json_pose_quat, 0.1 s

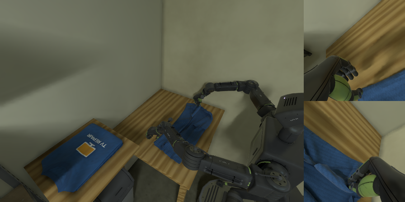R 530 -358 918, -20 -10 -98, 98 -11 -18, 0, tips 13 41 125, 22 50 126, 4 53 127, -12 47 122, -28 49 109. L 693 114 848, 0 0 -100, -100 4 0, 30, tips 15 -25 124, 21 -70 125, 4 -69 126, -13 -69 122, -27 -72 109. Base. Camera 282 708 1745, 46 -65 -60, -83 -56 -2
{"right": {"position": [0.530, -0.358, 0.918], "rotation": [0.028, -0.737, -0.666, 0.107], "gripper": 0.000, "thumb": [0.013, 0.041, 0.125], "index": [0.022, 0.050, 0.126], "middle": [0.004, 0.053, 0.127], "ring": [-0.012, 0.047, 0.122], "little": [-0.028, 0.049, 0.109]}, "left": {"position": [0.693, 0.114, 0.848], "rotation": [0.001, -0.694, 0.719, 0.000], "gripper": 0.030, "thumb": [0.015, -0.025, 0.124], "index": [0.021, -0.070, 0.125], "middle": [0.004, -0.069, 0.126], "ring": [-0.013, -0.069, 0.122], "little": [-0.027, -0.072, 0.109]}, "base": [0.000, 0.000, 0.000]}

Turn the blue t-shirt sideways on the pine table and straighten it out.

{"right": {"thumb": [0.019, 0.073, 0.109], "index": [0.019, 0.033, 0.117], "middle": [0.005, 0.042, 0.121]}, "left": {"position": [0.681, 0.104, 0.833], "rotation": [-0.020, -0.678, 0.734, 0.020], "thumb": [0.015, -0.024, 0.123]}}
